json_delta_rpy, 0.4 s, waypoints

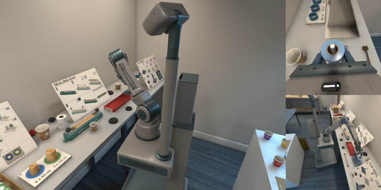R 395 -550 81, -8 -73 -68, -100 10 1, 59. Base. Camera -176 815 694, 28 -85 -44, -95 -32 1

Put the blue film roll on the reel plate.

{"arm": {"position": {"x": -0.6, "y": -0.3, "z": 0.3}, "rotation": {"roll": -0.2, "pitch": -0.6, "yaw": 0.0}, "grip": 0.82}, "base": {"forward": -0.1, "left": 0.0, "turn_left": 0.0}}
